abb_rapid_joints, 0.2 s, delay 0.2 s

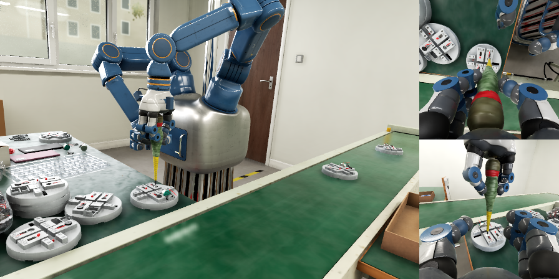R joints 5 85 20 111 -52 -63 56, 425 204 134, 46 89 0, 89 -46 0, 48, tips 0 -36 116, 15 34 118, -15 34 118. L joints 48 43 49 103 119 -61 -137, 469 291 182, 0 0 -100, -98 -21 0, 19, tips 0 24 115, 17 -19 117, -15 -18 116. Torso joints 192. Camera 929 907 360, -71 -66 -24, -69 72 8
T_ROB_R: MoveAbsJ [4.6,84.6,20.0,110.7,-51.8,-63.2,55.7], vmax, fine, tool0;
T_ROB_R: g_MoveTo 47.9;
T_ROB_R: Set_thumb [0.0,-36.0,115.8];
T_ROB_R: Set_index [15.2,34.4,117.7];
T_ROB_R: Set_middle [-15.1,34.5,117.8];
T_ROB_L: MoveAbsJ [47.8,43.0,48.5,102.9,118.7,-61.3,-137.4], vmax, fine, tool0;
T_ROB_L: g_MoveTo 19.4;
T_ROB_L: Set_thumb [0.0,23.6,114.8];
T_ROB_L: Set_index [16.6,-19.2,116.8];
T_ROB_L: Set_middle [-15.4,-17.6,116.2];
Set_torso [191.7];

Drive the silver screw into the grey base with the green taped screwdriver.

T_ROB_R: g_MoveTo 48.3;
T_ROB_R: Set_thumb [0.0,-36.0,115.5];
T_ROB_R: Set_index [15.2,34.5,117.6];
T_ROB_R: Set_middle [-15.2,34.6,117.8];
T_ROB_L: MoveAbsJ [42.8,39.5,40.7,103.1,124.0,-56.8,-90.8], vmax, fine, tool0;
T_ROB_L: g_MoveTo 4.1;
T_ROB_L: Set_thumb [1.0,10.5,107.8];
T_ROB_L: Set_index [4.6,-6.2,108.8];
T_ROB_L: Set_middle [-4.4,-8.6,110.2];
